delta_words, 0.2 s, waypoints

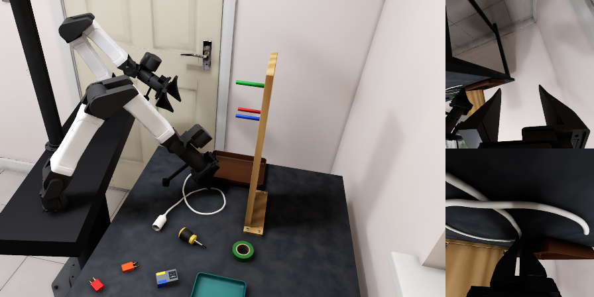R -2 815 911, 65 75 11, -17 0 99, 4. L -166 727 1336, 85 49 -20, 33 -19 93, 75. Camera 828, 4 58 81, 100 -6 0

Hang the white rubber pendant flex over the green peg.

R left 4 near 2 tipaway 0 close 4 L right 0
